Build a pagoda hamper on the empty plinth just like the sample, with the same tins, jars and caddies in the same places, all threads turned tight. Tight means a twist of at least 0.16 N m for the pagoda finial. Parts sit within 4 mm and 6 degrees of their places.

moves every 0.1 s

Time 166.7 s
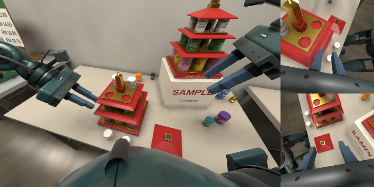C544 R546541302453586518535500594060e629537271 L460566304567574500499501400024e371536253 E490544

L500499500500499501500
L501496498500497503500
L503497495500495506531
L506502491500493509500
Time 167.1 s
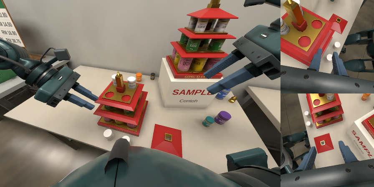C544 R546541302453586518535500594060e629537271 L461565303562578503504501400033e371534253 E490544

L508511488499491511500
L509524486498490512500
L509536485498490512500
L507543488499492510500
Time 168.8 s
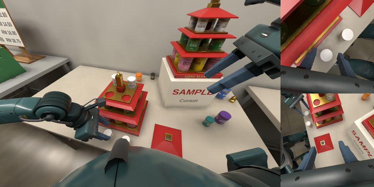C544 R546541302453586518535500594060e629537272 L466602295540591511525500403055e375539263 E490544

L499518499
L500519500
L501518500
L500513500500500500469
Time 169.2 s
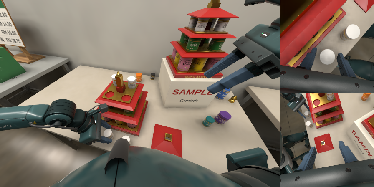C544 R546541302453586518535500594060e629537272 L466609295540591510525500403054e376543264 E490544

L500508500
L500504500
L500502500
hold
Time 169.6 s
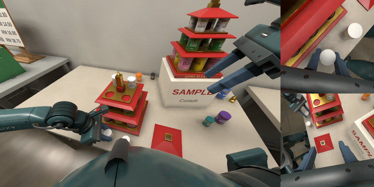C544 R546541302453586518535500594060e629537272 L466611295540591511525500403035e376544264 E490544

hold
L500491500
L500479500
L500465500
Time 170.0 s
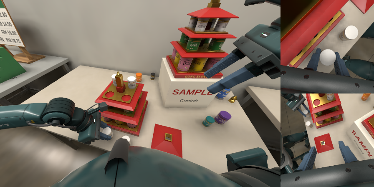C544 R546541302453586518535500594060e629537272 L466605295540591511525500403035e376543264 E490544

L500455500e497476495
L500449501e498472495
L500447502
L501448506
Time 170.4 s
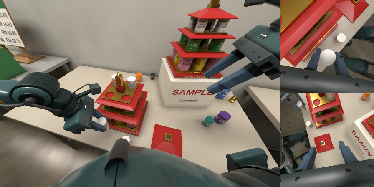C544 R546541302453586518535500594060e629537271 L466584296540591511525501403035e375533262 E490544

L502449512
L503453521
L503458529
L504466537e515484518
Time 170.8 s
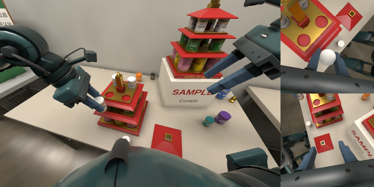C544 R546541302453586518535500594060e629537271 L467565305540591510525500403035e379525265 E490544

L505476541e517487520
L504488538
L503497533
L502506523
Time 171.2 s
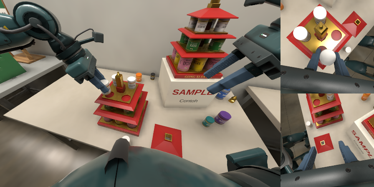C544 R546541302453586518535500594060e629537271 L469560320540591510525500403035e385522273 E490544

L502512513
L501513506
L500510502
L500506500
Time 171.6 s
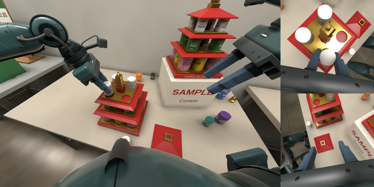C544 R546541302453586518535500594060e629537271 L469565323540591511525500403035e386524275 E490544

hold
L500501499
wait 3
L500501500
L500503500
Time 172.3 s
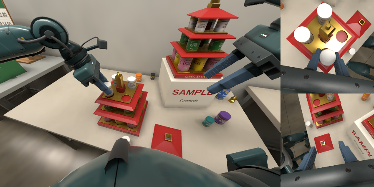C544 R546541302453586518535500594060e629537271 L469566323540591511525500403035e386524275 E490544

L500504500
L500505500
L500506500
L500505500
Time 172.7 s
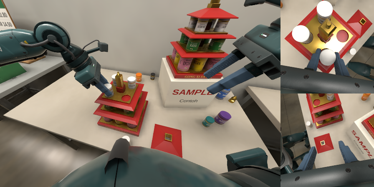C544 R546541302453586518535500594060e629537271 L469568323540591511525500403035e386525275 E490544

hold
hold
L499501500500500500511
hold
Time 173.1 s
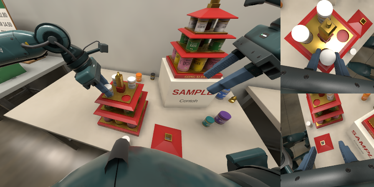C544 R546541302453586518535500594060e629537271 L469568323540591511525501403039e386526275 E490544

hold
hold
L500494500
L500484500
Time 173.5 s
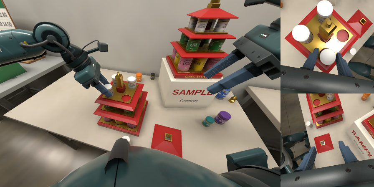C544 R546541302453586518535500594060e629537271 L469567322540591511525500403046e386525275 E490544

L501473499500503500500
L502466498500507501500
L502466495500512503500e510482504
L503472491499516504500
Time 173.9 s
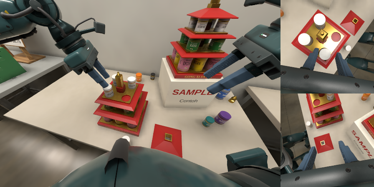C544 R546541302453586518535500594060e629537271 L469554321538592506513501401046e388520276 E490544

L504479488499518504509
L505485488500518504500
L506489487501518504500
L506492486500519504500
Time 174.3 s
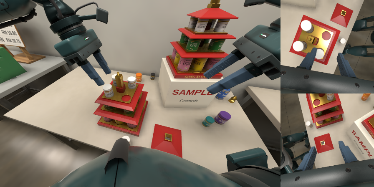C544 R546541302453586518535500594060e629537271 L471548316533594496486501401055e393516279 E490544

L506494486500519504500
L506497486501518504500
L507499485502518504500
L507501485502519504500
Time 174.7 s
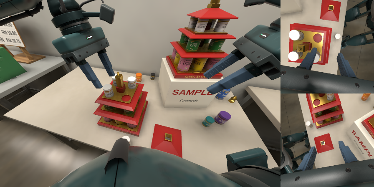C544 R546541302453586518535500594060e629537271 L474546310525596490460501409055e397515282 E490544

L506503485502519504500e509495505
L506505485502518504500
L506506485502518504500
L507509485502519504500
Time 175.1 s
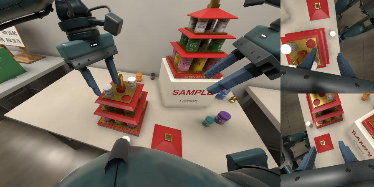C544 R546541302453586518535500594060e629537271 L477549303516598488436501423055e400514284 E490544

L507511486502518503500
L506513486503518503500
L506516486503519502500
L507518486503519502500
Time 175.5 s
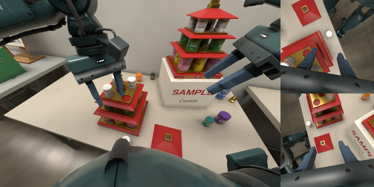C544 R546541302453586518535500594060e629537271 L480555297509599489418501443055e403515287 E490544

L507522487503518502500
L506525487504518502500e507506506
L506529488504518502500
L506533488504518502500
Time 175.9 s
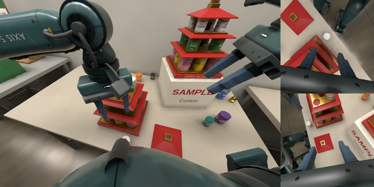C544 R546541302453586518535500594060e629537271 L482566292503600493406501467055e406519290 E490544

L506539489504518501500
L505546490504518501500
L505550492504516500500
L503549495503513500500e505523507
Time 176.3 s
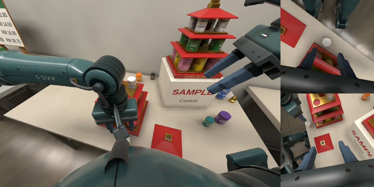C544 R546541302453586518535500594060e629537271 L485585288501600498400501491055e410528294 E490544

L502543497502510500500
L501536499502508500500
L500527499501505500500
L500518500
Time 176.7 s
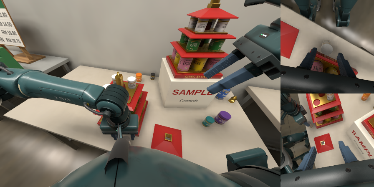C544 R546541302453586518535500594060e629537271 L485599287501600500400501501055e411536296 E490544

L500510500
hold
hold
hold
L500506501
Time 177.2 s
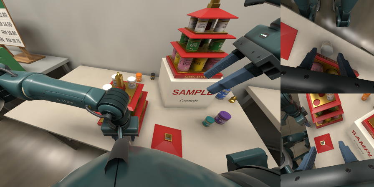C544 R546541302453586518535500594060e629537271 L485601287501600500400501501055e411537296 E490544

L500513501
L500519500
L500520500501501500500
L500517500
